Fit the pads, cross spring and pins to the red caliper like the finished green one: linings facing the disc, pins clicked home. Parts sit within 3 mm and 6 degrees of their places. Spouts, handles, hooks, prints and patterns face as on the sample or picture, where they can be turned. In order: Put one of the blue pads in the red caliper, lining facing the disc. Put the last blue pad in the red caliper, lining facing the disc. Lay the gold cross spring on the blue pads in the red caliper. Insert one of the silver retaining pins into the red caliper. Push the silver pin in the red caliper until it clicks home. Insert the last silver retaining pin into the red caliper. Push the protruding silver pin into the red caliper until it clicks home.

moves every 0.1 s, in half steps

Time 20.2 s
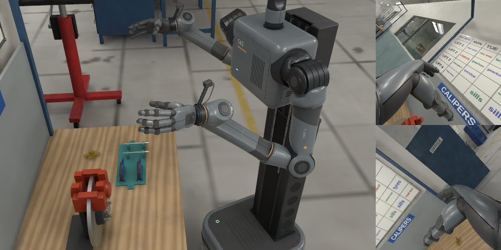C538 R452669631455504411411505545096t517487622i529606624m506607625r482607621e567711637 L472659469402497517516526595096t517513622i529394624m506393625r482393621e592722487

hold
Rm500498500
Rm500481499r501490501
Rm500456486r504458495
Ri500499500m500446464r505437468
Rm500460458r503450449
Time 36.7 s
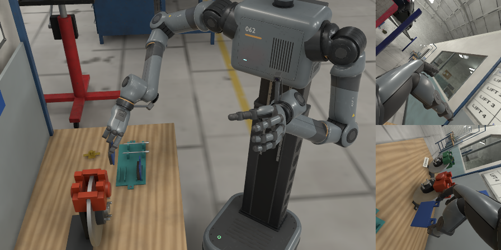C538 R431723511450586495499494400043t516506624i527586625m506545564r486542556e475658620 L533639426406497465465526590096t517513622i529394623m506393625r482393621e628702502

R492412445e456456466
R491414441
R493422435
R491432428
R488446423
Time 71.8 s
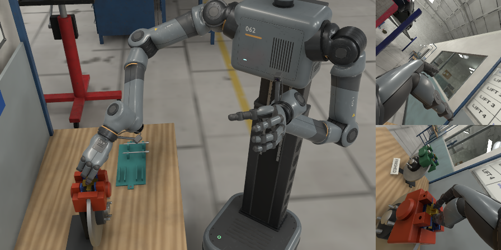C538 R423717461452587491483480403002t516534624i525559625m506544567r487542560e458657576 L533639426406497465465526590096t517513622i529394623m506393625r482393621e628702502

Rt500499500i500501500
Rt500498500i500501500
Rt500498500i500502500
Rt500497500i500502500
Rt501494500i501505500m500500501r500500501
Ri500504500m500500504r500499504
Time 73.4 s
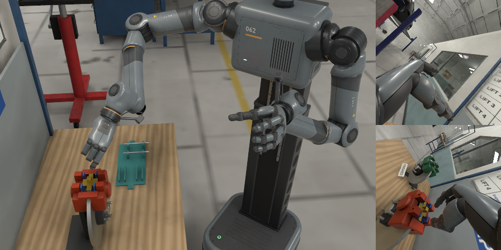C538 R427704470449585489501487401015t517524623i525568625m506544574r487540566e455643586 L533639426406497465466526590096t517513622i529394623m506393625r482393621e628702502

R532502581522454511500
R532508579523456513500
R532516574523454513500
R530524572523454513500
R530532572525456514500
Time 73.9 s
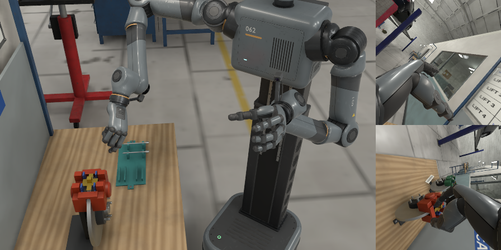C538 R435707491444581482542510410015t517524623i525568625m506544574r487540566e458625600 L533639426406497465466526590096t517513622i529394623m506393625r482393621e628702502

R529542569525456514500
R526550566527456514500
R524554564526458516500
R527554563526460518500
R527556563526460518500
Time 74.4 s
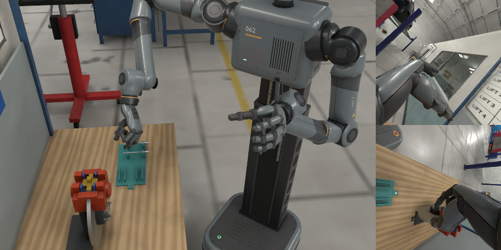C538 R443720509439576477570537438015t517524623i525568625m506544574r487540566e460619604 L533639426406497465465526590096t517513622i529394623m506393625r482393621e628702502

R527556563526460518500
R526556564528460519500
R527554563528460519500
R525554562530462519500e495510494
R524556564529462521500
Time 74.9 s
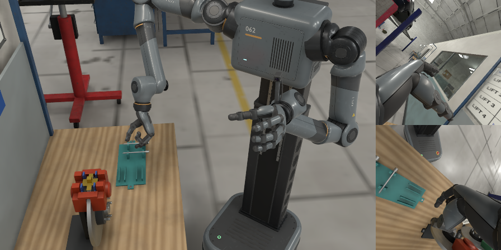C538 R450735526435571472576561480015t517524623i525568625m506544574r487540566e460622604 L533639426406497465465526590096t517513622i529394623m506393625r482393621e628702502

R526552560527462521500
R526554564529464521500
R525554562528466523500
R525554562528466523500
R527554563530466524500
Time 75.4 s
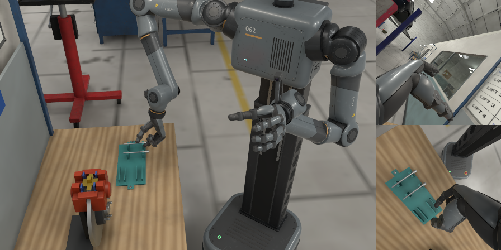C538 R456750543432565466561576523015t517524623i525568625m506544574r487540566e459631603 L533639426406497465466526590096t517513622i529394623m506393625r482393621e628702502

R526554560530466524500
R526556560530468524500
R524556559532468524500
R523558555530470524500
R521558548528472523500e509572469
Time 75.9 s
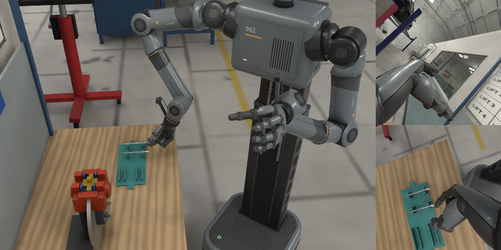C538 R462763558429559462533576556015t517524623i525568625m506544574r487540566e459648598 L533639426406497465466526590096t517513622i529394623m506393625r482393621e628702502

R516544536521478519500
R509528519513488512500
R505514510507496504500
R501504502504498501500
hold
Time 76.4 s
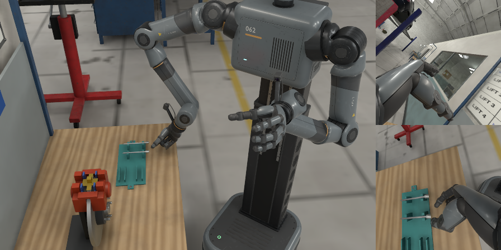C538 R465772564427556460514569571015t517524623i525568625m506544574r487540566e461657594 L533639426406497465465526590096t517513622i529394623m506393625r482393621e628702502

R500500500
hold
hold
hold
R500502500
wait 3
R493506496
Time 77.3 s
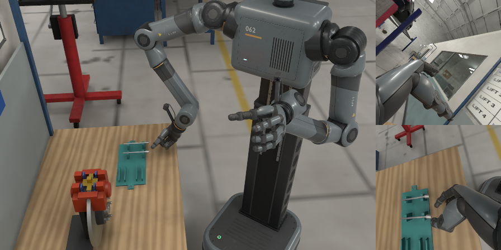C538 R465772564427556460514569571015t517524623i525568625m506544574r487540566e461657594 L533639426406497465465526590096t517513622i529394623m506393625r482393621e628702502

R485512489
R479514485
R477516487500498500500
R480514490
R486512492
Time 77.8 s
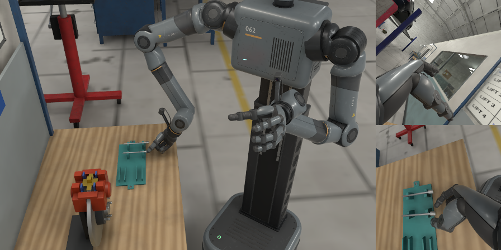C538 R460776561427555460514569571015t517524623i525568625m506544574r487540566e461659592 L533639426406497465465526590096t517513622i529394623m506393625r482393621e628702502

R493506496
hold
hold
Rt500505500i500496500
hold
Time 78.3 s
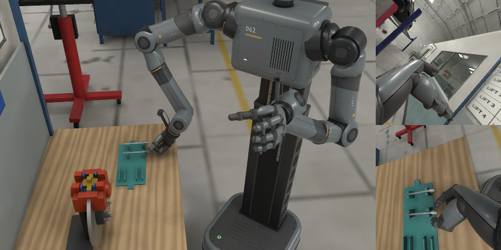C538 R459777561427556459514569571012t517527623i525566625m506544574r487540566e461659592 L533639426406497465465526590096t517513622i529394623m506393625r482393621e628702502

R500500500i500496500
Rt500503500i500496500
Rt500503500i500496500
Rt500503500i500496500
Rt500503500i500496500
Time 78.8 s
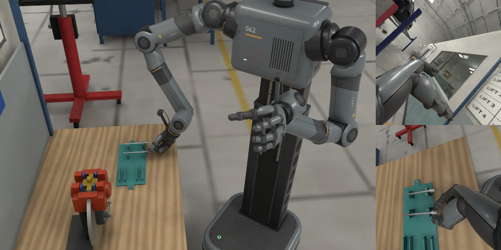C538 R459777561427556460514569571004t517532623i525560625m506544574r487540566e461659592 L533639426406497465465526590096t517513622i529394623m506393625r482393621e628702502

Rt500503500i500496500
Rt500504500i500495500
Rt500499500i500498500
Rt501504499i500495498
Rt501509497i499491496m500500497r500500497
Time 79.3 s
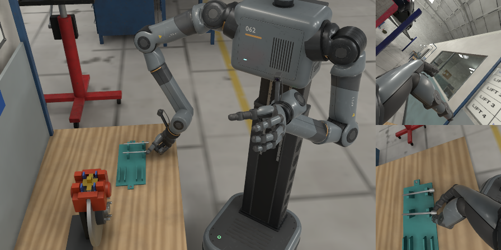C538 R459777561427556460514569571001t517533623i524557625m506544574r487540566e461659592 L533639426406497465465526590096t517513622i529394623m506393625r482393621e628702502

Rt501513496i499489495
Rm500500497r500500497
Rt502512496i499489496m500500497r500500497
Rt502508498i499493498m500500497r500500497
Rt503505499i500497499m500500497r500500497
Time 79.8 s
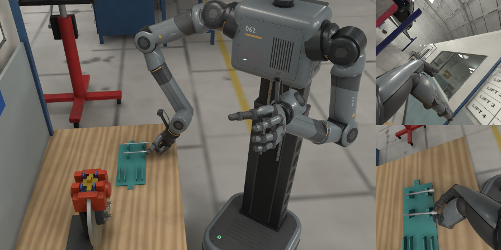C538 R459777561427556460514569571000t516534623i524557624m506544569r487540561e461659592 L533639426406497465465526590096t517513622i529394623m506393625r482393621e628702502

Ri500496499m500500497
Rt502505499m500500497r500501498
R500492500
R500478500
R501464496
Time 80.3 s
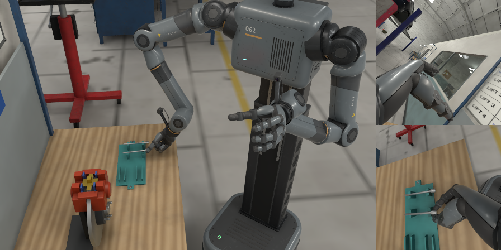C538 R459774561428556460514569571000t517534623i524557625m506544566r487541559e461657592 L533639426406497465465526590096t517513622i529394623m506393625r482393621e628702502

R503456490
R504452472
R508448448i500494498r500501500
R511444428t501507498i499493497r500501499
R513442416t501508498i499491497m500501499r500501499
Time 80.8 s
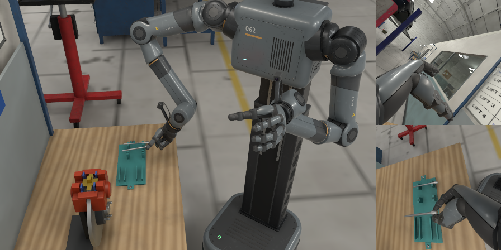C538 R461761550428556459514569571000t517534623i524557625m506544566r487542558e458651591 L533639426406497465465526590096t517513622i529394623m506393625r482393621e628702502

R514442412500502500500t501510497i499491496m500501498r500501499
R515442410t502511497i499490496r500501499
R514442412t503512496i499489495e492496451
R516442415i499489496e492494451
R514442414e493492448
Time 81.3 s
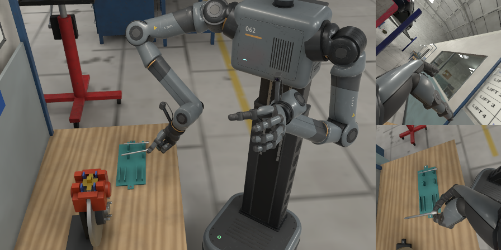C538 R465744524427556460514569571000t515535623i524556624m506545564r486543557e456649580 L533639426406497465465526590096t517513622i529394623m506393625r482393621e628702502

R514442412t503507498i499493498
R514444412t503503499i500496498
R514442412m500500501r500500501
R514442412r500499501
R512444412t502505499i500495499
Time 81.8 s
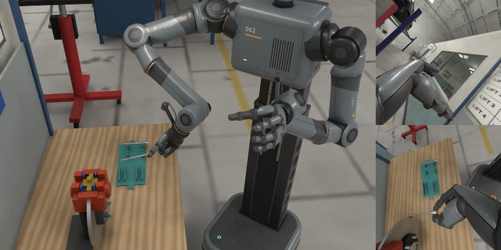C538 R469728500427556460514569571001t517534623i524557624m506545565r487542558e455647565 L533639426406497465465526590096t517513622i529394623m506393625r482393621e628702502

R508452411
R503462409
R495474413
R489486419
R487494433499500502500m500499501r500500501
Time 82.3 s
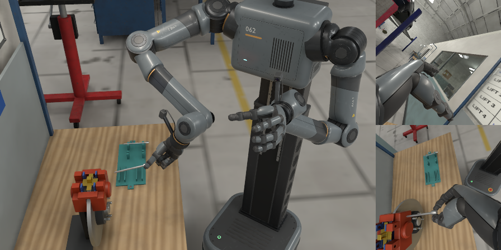C538 R468720477427556460514569571001t517534623i524557625m506545565r487542558e460647548 L533639426406497465465526590096t517513622i529394623m506393625r482393621e628702502

R489498453t501506498
R495500475
R498500493498500499500t501505499
hold
R499500502
